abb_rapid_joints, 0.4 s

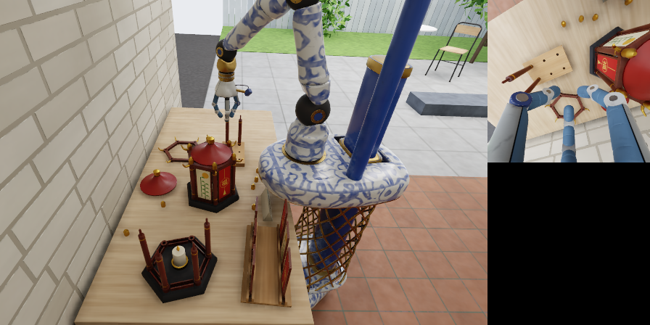R joints 2 10 -41 127 9 47 -76, 319 -212 251, -1 1 -100, 89 46 0, 31, tips 0 -24 147, 20 12 147, -20 12 146. Torso joints 592. Base. Camera 439 778 765, -16 -79 -60, -98 17 4
MoveAbsJ [1.6,9.6,-40.7,126.7,8.8,46.9,-75.6], vmax, fine, tool0;
g_MoveTo 31.4;
Set_thumb [0.0,-23.8,146.8];
Set_index [20.4,12.1,146.5];
Set_middle [-20.3,12.0,146.2];
Set_torso [592.1];
Set_base [0.0,0.0,0.0];

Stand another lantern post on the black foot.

MoveAbsJ [18.3,23.0,-39.2,117.4,19.6,45.9,-99.0], vmax, fine, tool0;
g_MoveTo 31.5;
Set_thumb [0.0,-23.6,146.3];
Set_index [20.6,11.5,146.5];
Set_middle [-20.5,11.3,146.1];
